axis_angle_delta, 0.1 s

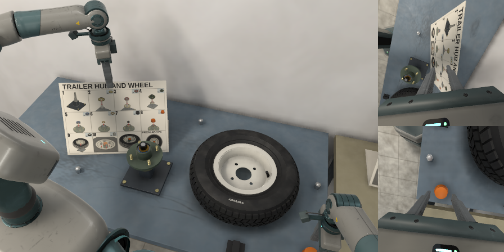R 519 -540 63, 0 1 -100, 97 25 0, 69. L 637 316 322, -1 0 -100, 73 68 0, 37. Base. Camera -66 -404 1086, 61 33 -72, 49 -87 1

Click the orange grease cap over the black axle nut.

right position: 0.0 -0.1 -0.6
left position: 0.0 0.0 0.0; rotation: -0.95 0.32 -0.02 0.1
base: 0.0 0.0 0.0
